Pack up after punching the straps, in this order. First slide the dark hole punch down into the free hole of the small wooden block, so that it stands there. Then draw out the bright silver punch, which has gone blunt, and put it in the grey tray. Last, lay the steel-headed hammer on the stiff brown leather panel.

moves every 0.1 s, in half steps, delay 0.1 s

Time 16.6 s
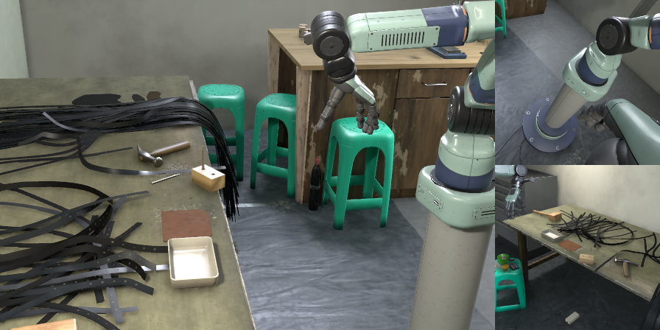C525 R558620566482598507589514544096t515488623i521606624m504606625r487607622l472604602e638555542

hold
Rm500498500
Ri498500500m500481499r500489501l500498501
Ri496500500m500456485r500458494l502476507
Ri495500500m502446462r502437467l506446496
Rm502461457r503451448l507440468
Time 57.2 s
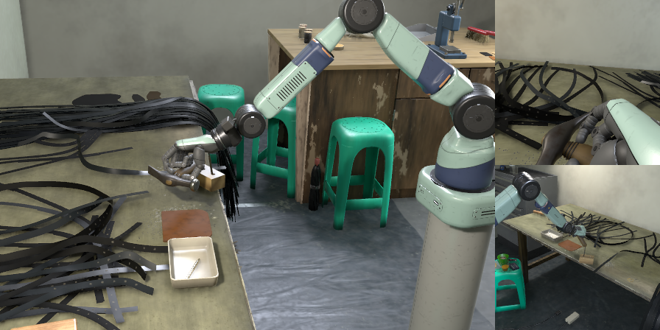C525 R462669591463583457408475530011t518528608i519563609m507545562r490542556l478542551e573568623

R523550412520482483500
R516564439523486480500
R509564462519490484500
R505550476512494491500
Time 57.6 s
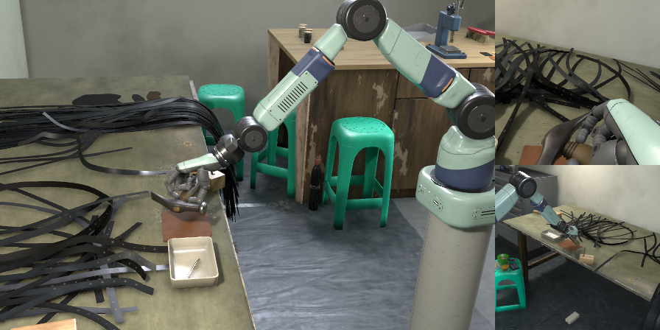C525 R467678576476590464403481518011t518528608i519563609m507545562r490542556l478542551e571569610

R503528490
hold
hold
Rt501525482r500501499
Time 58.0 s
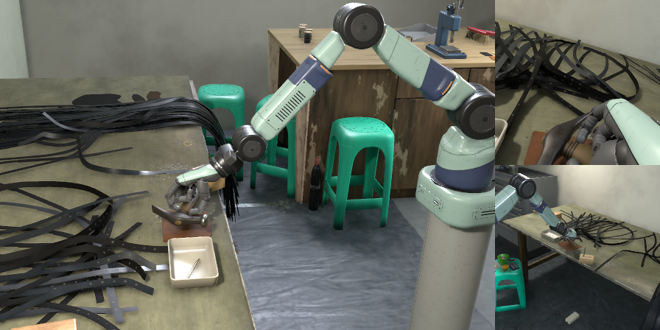C525 R467683574478592467403483515011t518528608i519563609m507545562r490542556l478542551e569572605

hold
R500508500
R502526501
R502538501
R502538501
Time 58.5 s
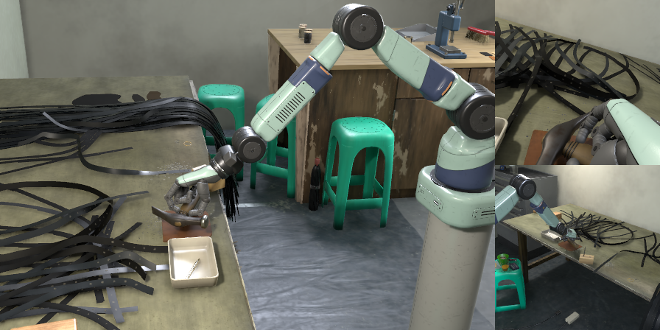C525 R467685574478592467403483515011t518529608i519563609m507545562r490543556l478542551e568573605

R500528500
hold
hold
hold
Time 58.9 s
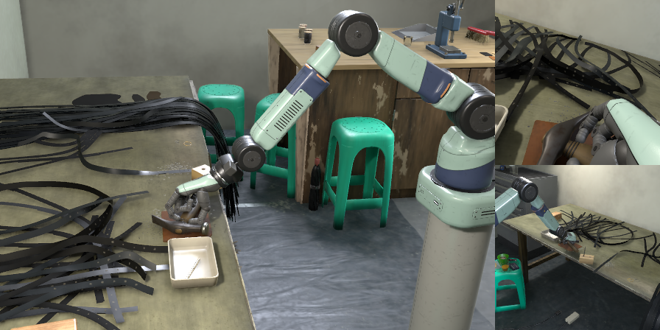C525 R467690574478592467403482515010t518529608i519563609m507545562r490543556l478542551e566576605

hold
R500502500t500514493i502486493
Rt499500500i500499500
R500500500t500498500i500502500
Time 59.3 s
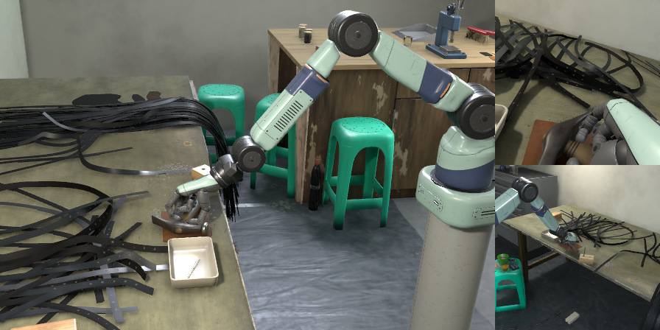C525 R467690574478592467403482515010t518529608i519563609m507545562r490543556l478542551e566577605

R500496500t500495500i499504500
R500482500t499490499i498511499m500499503r500499502l500499501
R500464500t498488500i498514498m500499507r500497503l501498505
R506442502499500502500t498492499i498510498m500498507r500498506l500499503
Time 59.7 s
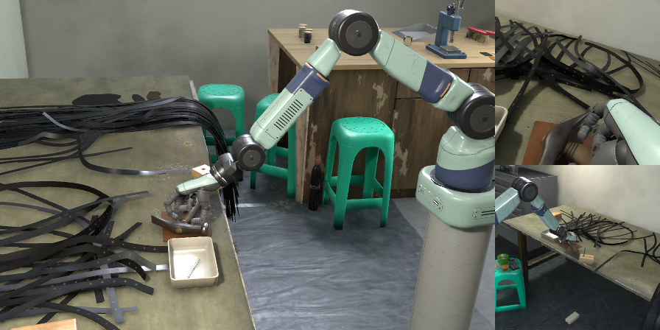C525 R467689574478592467403483515022t517521608i518571609m507544564r490542557l478541552e566576605

R515426504498500503500t499497499i499504499m500500506r500499504l501499505
R532414507490500507500t500500499m500500505l501499504
R549406512484500511500i500499500r500500502
R559406515480500513500r500500502l500500502
